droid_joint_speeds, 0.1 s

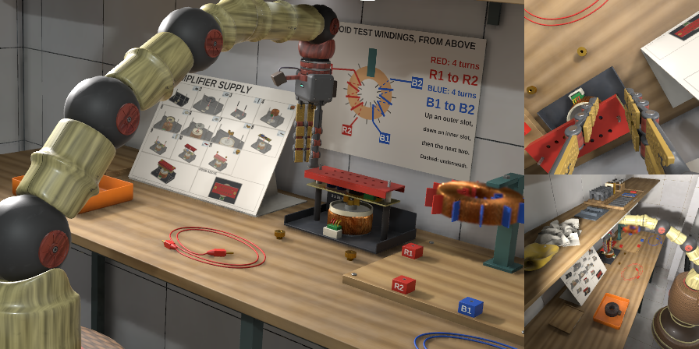R joints -5 42 10 41 0 86 35, 802 62 159, -1 0 -100, 51 86 -1, 40. Torso joints 30. Base. Camera -681 -995 585, 76 60 -25, 63 -77 6

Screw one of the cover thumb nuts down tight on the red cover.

[-0.03, -0.55, 0.36, 0.65, -0.04, -0.46, -1.76, 0.69, 0.000, 0.000, 0.000, 0.00]
